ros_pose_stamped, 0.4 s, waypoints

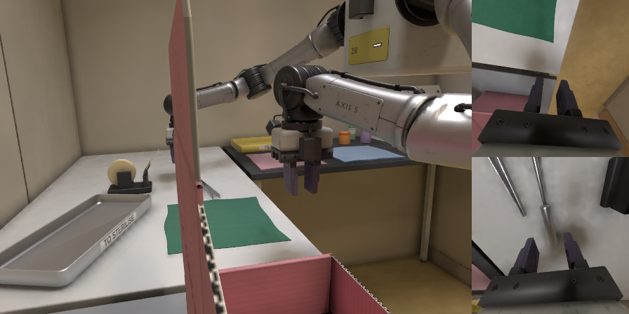R 567 -276 79, 0 0 -100, 98 17 0, 45. L 311 246 130, 0 0 -100, -99 -13 0, 26. Base. Camera 464 819 313, -7 -97 -21, -100 7 -3
right_pose: {position: {x: 0.5670, y: -0.2764, z: 0.0790}, orientation: {x: -0.643, y: -0.766, z: 0.000, w: 0.002}}
right_gripper: {position: 0.0455}
left_pose: {position: {x: 0.3107, y: 0.2456, z: 0.1299}, orientation: {x: -0.751, y: 0.660, z: -0.001, w: 0.001}}
left_gripper: {position: 0.0258}
base: {forward: 0.0000, left: 0.0000, turn_left: 0.000}

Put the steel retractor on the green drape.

right_pose: {position: {x: 0.5668, y: -0.2773, z: 0.0458}, orientation: {x: -0.643, y: -0.766, z: 0.000, w: 0.002}}
left_pose: {position: {x: 0.3108, y: 0.2456, z: 0.1018}, orientation: {x: -0.751, y: 0.660, z: -0.001, w: 0.001}}
